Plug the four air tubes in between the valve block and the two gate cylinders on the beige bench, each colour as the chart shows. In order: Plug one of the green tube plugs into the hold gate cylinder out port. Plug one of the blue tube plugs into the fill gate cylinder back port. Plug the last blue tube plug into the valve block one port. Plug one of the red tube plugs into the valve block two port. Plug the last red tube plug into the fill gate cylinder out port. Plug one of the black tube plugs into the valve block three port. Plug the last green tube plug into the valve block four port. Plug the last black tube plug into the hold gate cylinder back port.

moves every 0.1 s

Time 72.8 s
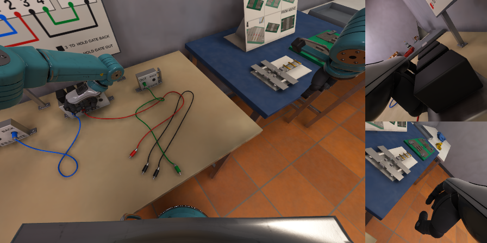C556 R594578328500600500586500552010t517529606i518565607m506544574e628537267 L403613339469594488576532556009t517471606i518438607m507455564e416540301 E499556

L509474487500491500500t500501500m500502508
L512472480501483499500m500500506
L514472473501476498500m500500504e488480495
L518479467501473497500e486480493
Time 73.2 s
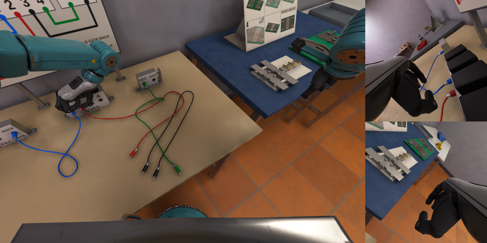C556 R594578328500600500586500552010t517529606i518565607m506544574e628537267 L408601330474595483562530573011t517472606i518435608m507457573e411532300 E499556

L521488464502472497500e481486490
L522496462503472496500
L523501461503472496500m499500501
L523504461504472496500
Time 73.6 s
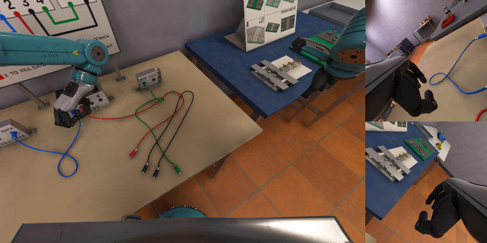C556 R594578328500600500586500552010t517529606i518565607m506544574e628537267 L418598314487597480530524592011t517472606i518435608m507457574e401527294 E499556

L524506462505472496500
L525507463506472497500
L527508465506472498500
L532508470506472498500e480498481
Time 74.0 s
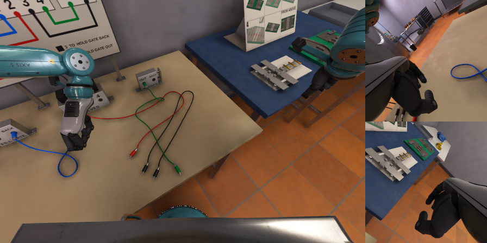C556 R594578328500600500586500552010t517529606i518565607m506544574e628537267 L429601299497599486492514599011t517472606i518435608m506457574e389527285 E499556

L537508477506472498500
L541508490506472499500
L542508503506472500500
L541507516505472501500
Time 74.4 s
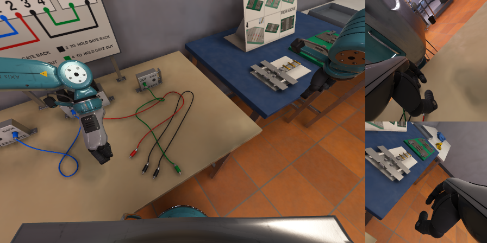C556 R594578328500600500586500552010t517529606i518565607m506544574e628537267 L445605294501600495454505589011t517472606i518435608m506457574e387528283 E499556

L539508523504471501500
L535514524503471500500
L530521520503473500500
L517524510502481500500
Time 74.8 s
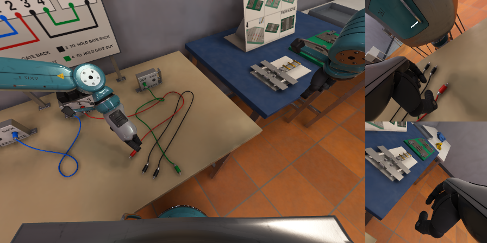C556 R594578328500600500586500552010t517529606i518565607m506544574e628537267 L460611303500600499423501563011t517472606i518435608m506457574e391530287 E499556

L505524501501490499500
L499516498501496499500
hold
hold
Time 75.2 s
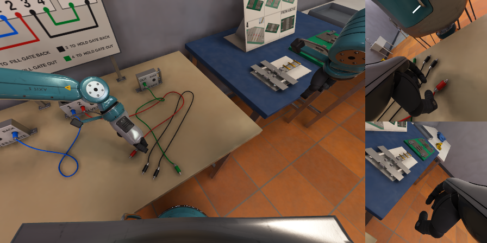C556 R594578328500600500586500552010t517529606i518565607m506544574e628537267 L461617303501600500417500556011t517472606i518435608m506457574e391533287 E499556

hold
L498502498500499500500
L496505496500498500500
L494509493500497501500
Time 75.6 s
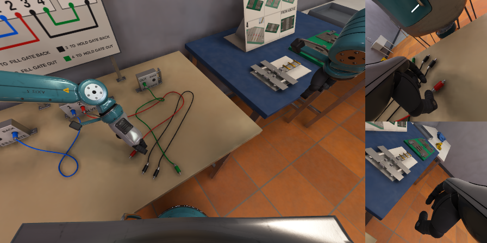C556 R594578328500600500586500552010t517529606i518565607m506544574e628537267 L460619302501600500416500554011t517472606i518435608m506457574e390534287 E499556

L493511492500496501500
L495512494
L497511497e496511497
L499509499500499500500
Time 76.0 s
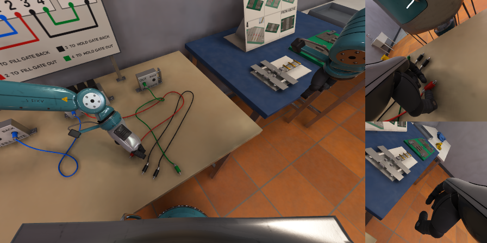C556 R594578328500600500586500552010t517529606i518565607m506544574e628537267 L458623300500600500414500552011t517472606i518435608m506457574e389536285 E499556

L500507500
L501503500500500500500
hold
hold
Lt501498501i500502501
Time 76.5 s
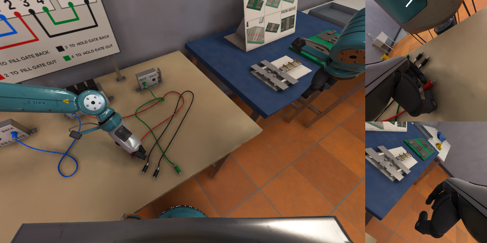C556 R594578328500600500586500552010t517529606i518565607m506544574e628537267 L459624300500600500414500551010t517472606i518436607m506457574e388537285 E499556

L500501501499500501500t501495501i500504501
hold
L499502501t500496500i500505501
L499502500i501505500
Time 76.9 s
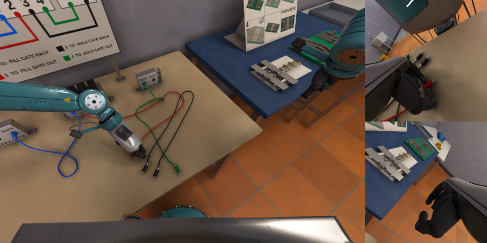C556 R594578328500600500586500552010t517529606i518565607m506544574e628537267 L458624300499600499414500551003t518467607i518440608m506457574e389537285 E499556

hold
Lt500498500i501505500
Lt500498498i500503499m500499500
Lt501491494i501509494m501500498
